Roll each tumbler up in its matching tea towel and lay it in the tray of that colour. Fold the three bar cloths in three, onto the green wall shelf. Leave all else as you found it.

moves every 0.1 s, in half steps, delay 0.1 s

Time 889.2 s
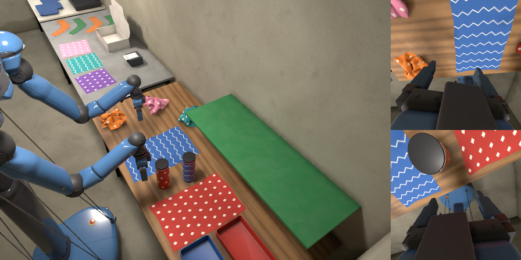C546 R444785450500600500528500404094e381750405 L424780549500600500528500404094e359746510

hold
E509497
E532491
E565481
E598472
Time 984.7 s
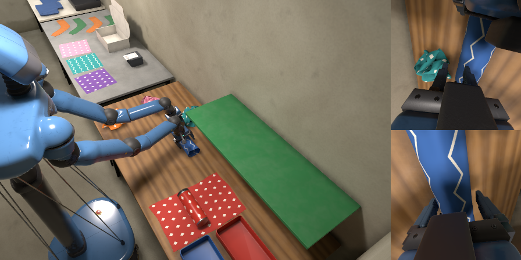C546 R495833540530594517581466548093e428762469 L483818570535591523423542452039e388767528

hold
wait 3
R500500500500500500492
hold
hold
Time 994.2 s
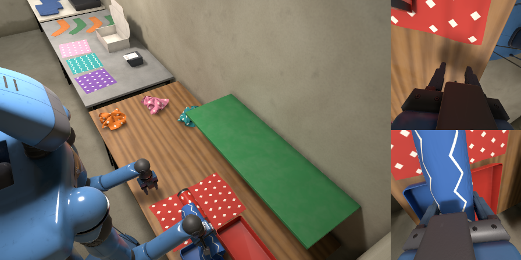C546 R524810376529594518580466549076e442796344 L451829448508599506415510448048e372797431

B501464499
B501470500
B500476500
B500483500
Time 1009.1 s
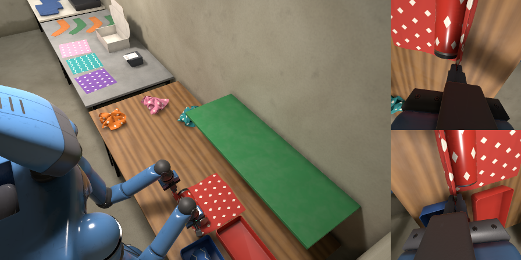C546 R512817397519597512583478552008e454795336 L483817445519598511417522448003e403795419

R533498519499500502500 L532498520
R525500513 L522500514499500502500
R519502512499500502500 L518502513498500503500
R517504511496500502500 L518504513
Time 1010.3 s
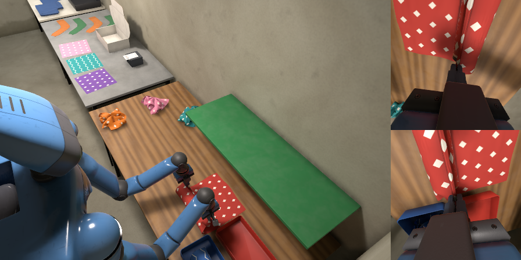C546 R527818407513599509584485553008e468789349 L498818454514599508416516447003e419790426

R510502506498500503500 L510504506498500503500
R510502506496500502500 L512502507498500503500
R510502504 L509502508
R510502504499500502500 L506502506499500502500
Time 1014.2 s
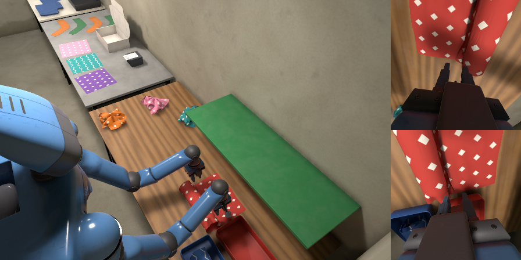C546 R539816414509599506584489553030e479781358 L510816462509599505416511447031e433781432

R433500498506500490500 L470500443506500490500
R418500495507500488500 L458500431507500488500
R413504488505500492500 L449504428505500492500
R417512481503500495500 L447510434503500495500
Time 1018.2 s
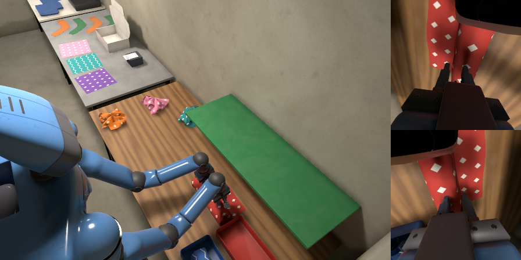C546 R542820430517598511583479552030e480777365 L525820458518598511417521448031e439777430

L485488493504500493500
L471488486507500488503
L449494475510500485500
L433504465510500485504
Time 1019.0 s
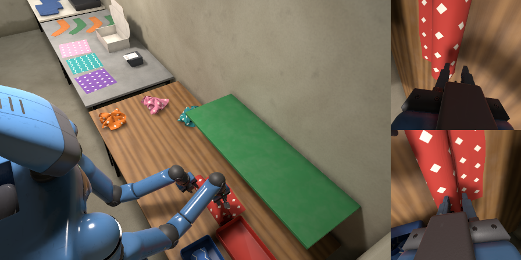C546 R542820430517598511583479552030e480777365 L506823449538590523424544452031e412793420

L492542495506500490500
L503522502
L508512505
L510508506500500500500
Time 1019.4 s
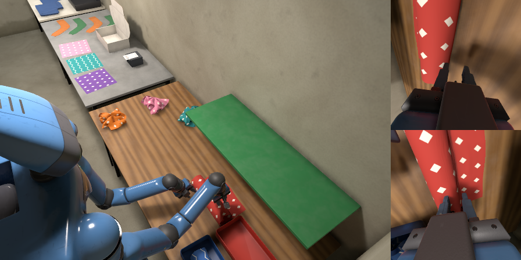C546 R542820430517598511583479552030e480777365 L504830448544586527427551454035e402796417

L508506505
L505504503
L503502502
hold
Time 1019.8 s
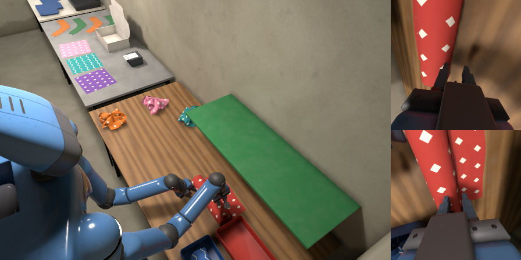C546 R542820430517598511583479552030e480777365 L506832449544586527427551454035e403795417

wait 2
R500498500
R500494500
R500486500
R500480500500500500503 L500498500
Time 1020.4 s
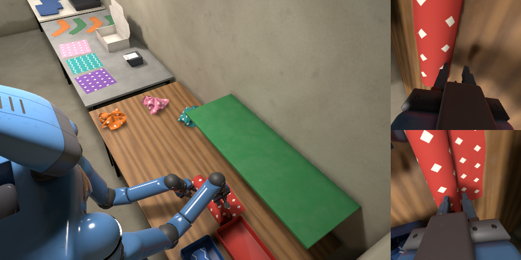C546 R542820430517598511583479552030e480777365 L506832449544586527427551454035e403795417

R500484500501500498500 L507492504
R501492503501500498506 L514488509
R504496505502500497500 L517486511
R506496506502500497510 L519486512
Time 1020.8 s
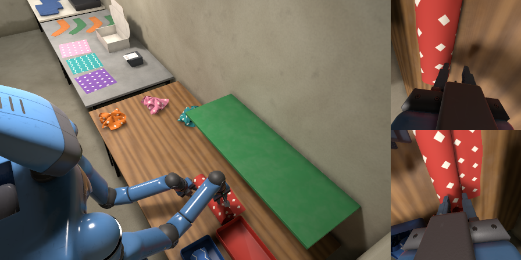C546 R542817430518598512583479552030e480777365 L508830450544586527427551454035e405795418

R504496505502500497500 L520486513
R504496505503500495505 L520486513
R504496505503500495500 L520488513
R504496505502500497504 L522488514
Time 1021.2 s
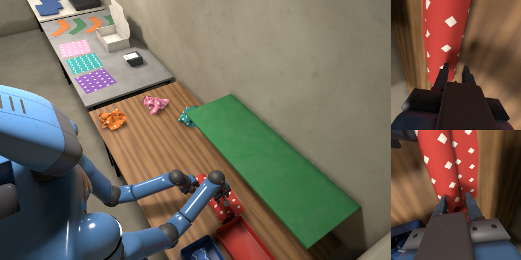C546 R544816431521597514582475551045e480777365 L512828453544586527427551454035e410793419

R504496505502500497500 L522490514
R504496505503500495504 L524492515
R505496503503500495500 L524492515
R505496503502500497504 L524492515
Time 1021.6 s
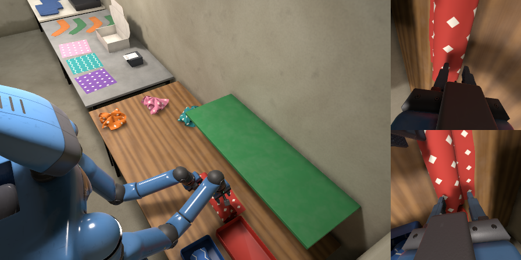C546 R545815433524596516581471551053e479777365 L517826456544586527427551454035e415792421

R504496505502500497500 L524492515
R506496506503500495505 L524492515
R504496505503500495500 L524494515
R504496505502500497504 L524496515
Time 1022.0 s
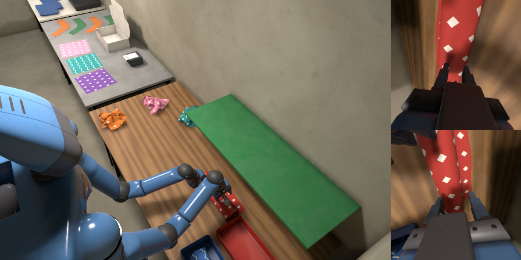C546 R546814434527595517580468550062e479778365 L523824459544586527427551454035e421789423

R504496505502500497500 L525494516
R504496505503500495504 L524492515
R504496505 L524490515
R504496505502500497505 L522488514
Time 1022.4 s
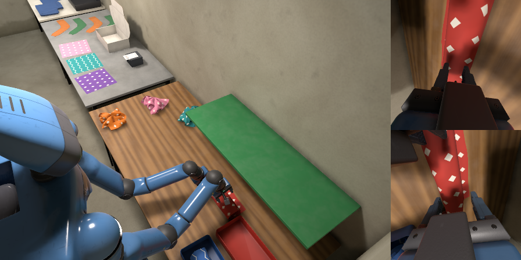C546 R547813435530593519579464549070e479778365 L528823463544586527427551454035e427786425

R506494506503500495500 L522490514
R504496505503500495504 L522490514
R504496505502500497500 L522490514
R504496505502500497504 L524492515
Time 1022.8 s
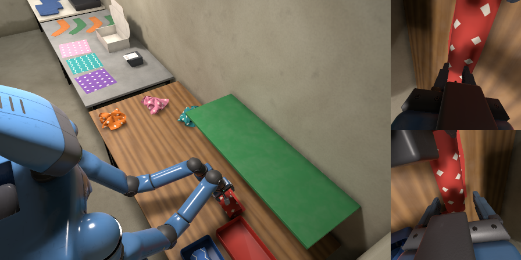C546 R548813436533592521578461549079e478778365 L533820466544586527427551454035e432783428

R504494505503500495500 L524494515
R504496505503500495504 L524492515
R504496505502500497500 L524494515
R506496506502500497505 L525496516
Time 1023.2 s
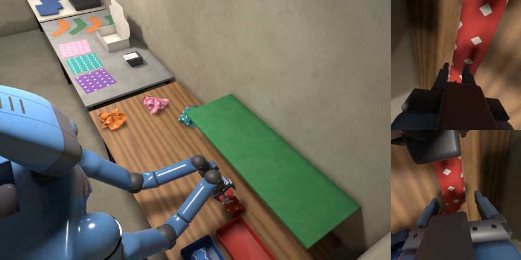C546 R549812437536590523577457548087e478779364 L538818469544586527427551454035e437779430

R506496506503500495500 L525496516
R504496505503500495500 L524498518
R502496504 L524500518
R503498502501500498500 L524502515
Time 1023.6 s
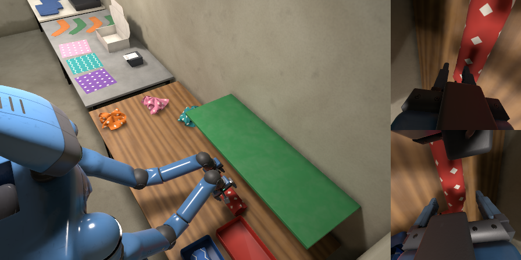C546 R550811438539589525575454547092e477779364 L544817472544586527427551454034e442774432

L514502509
L505502503
hold
hold
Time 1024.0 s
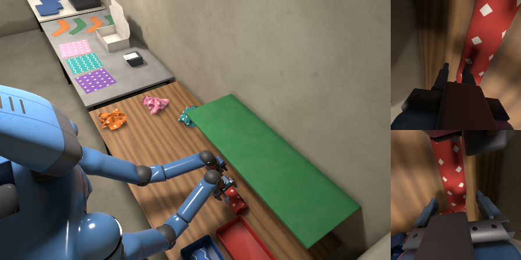C546 R550811438540588525575453547092e477779364 L547817475544586527427551454034e446771434

hold
hold
R506510506
R511522509
R516534512499500502500
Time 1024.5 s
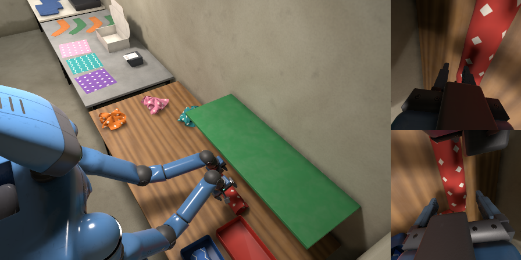C546 R551812439539588525575453547092e478779365 L547817475544586527427551454034e446771434

R519542514
R518542513499500502500
R516536512499500502500
R514532509498500503500
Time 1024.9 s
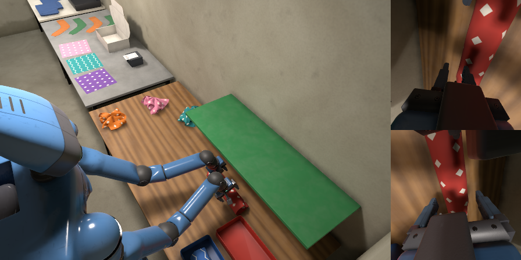C546 R554820442538589524576455547092e480776367 L547817475544586527428551454034e446771434

R510528506
R510528506499500502500
R510528506498500503500
R508526505498500503500
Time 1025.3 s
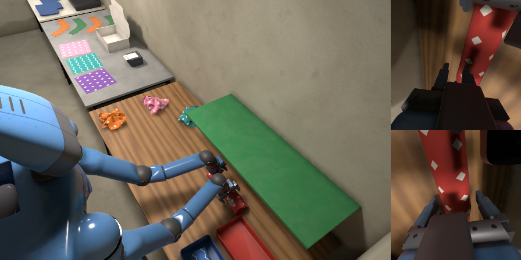C546 R557827443537590523576457548092e483772369 L547817475544586527428551454034e446771434

R508526505
R507520504499500502500
R503514502
R502506501
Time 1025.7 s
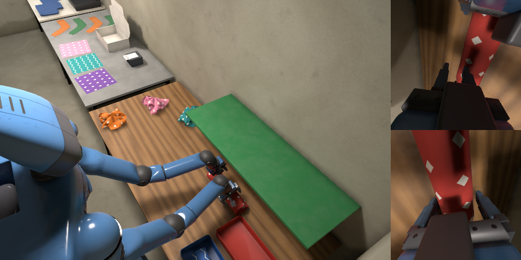C546 R559833444535591522577459548092e486768372 L547817475544586527428551454034e446771434

hold
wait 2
R500500500500500500492
hold
hold
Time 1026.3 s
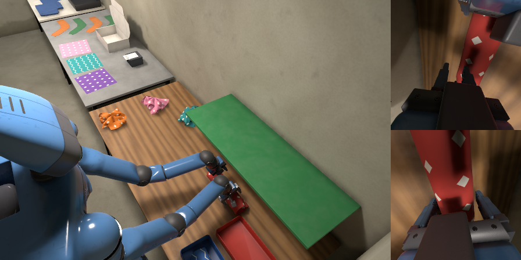C546 R559833445535591522577459548092e486768373 L547817475544586527428551454034e446771434

hold
R499500502499500502492
hold
R500500500500500500492
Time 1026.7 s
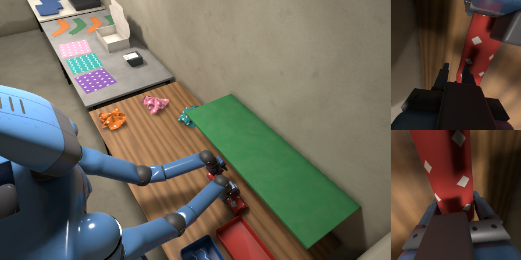C546 R559833445534591522578459548077e487767373 L547817475544586527427551454035e446771434

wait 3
R500500500500500500492
hold
hold
L497498498
R500498500 L492492497501500498500
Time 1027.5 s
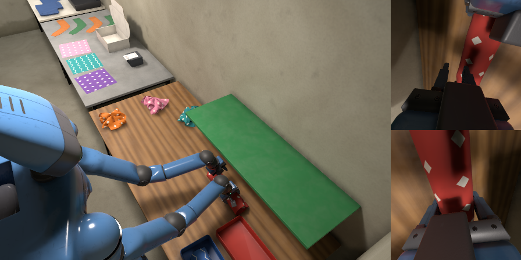C546 R559833445534591522578459548076e487767373 L547817475544586527427551454034e446771434

R498496499 L489486495502500497500
R497494498 L485482493502500497500
R495488497 L481480493
R493482496 L475480491
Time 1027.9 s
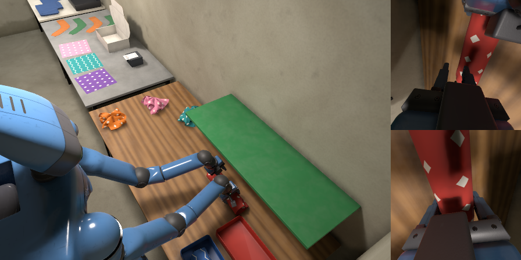C546 R559833444534591522578460548076e486768372 L545815474545585528428553455035e443774433

R488472493 L464482489498500503500
R482460491 L453484489496500507500
R480454487 L449484491496500507500
R480452483 L449488491496500507500
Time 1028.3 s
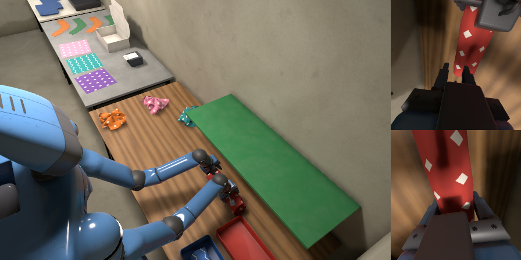C546 R557828443534591521578459548075e484772370 L537811472543586527427551454035e438778431

R487450473 L448490493496500507500
R493448462 L447492495496500507500
R502452452501500503500 L447494495496500507500
R508460446 L449494494496500507500
